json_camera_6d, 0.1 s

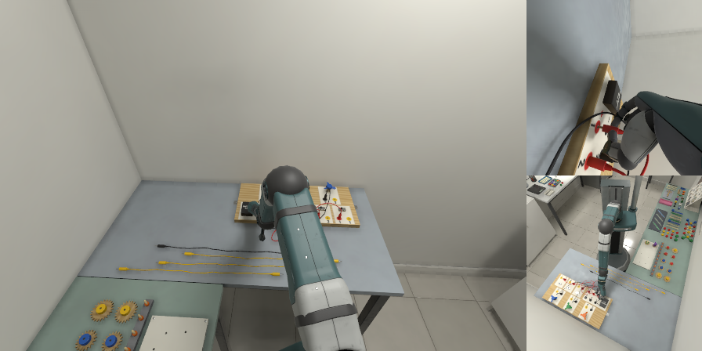R -3 158 1111, 39 17 91, -81 -41 42, 1, tips 17 35 106, 20 56 108, 7 45 63. Base. Camera 873, 0 -77 -63
{"arm": {"position": [-0.003, 0.158, 1.111], "rotation": [-0.441, 0.897, 0.026, -0.808, -0.409, 0.425], "gripper": 0.001, "thumb": [0.017, 0.035, 0.106], "index": [0.020, 0.056, 0.108], "middle": [0.007, 0.045, 0.063]}, "base": [0.000, 0.000, 0.000]}

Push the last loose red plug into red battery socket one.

{"arm": {"position": [-0.005, 0.163, 1.110], "rotation": [-0.574, 0.816, -0.071, -0.736, -0.477, 0.480], "gripper": 0.000, "thumb": [0.019, 0.045, 0.101], "index": [0.021, 0.045, 0.102], "middle": [0.007, 0.045, 0.063]}, "base": [0.000, 0.000, 0.000]}
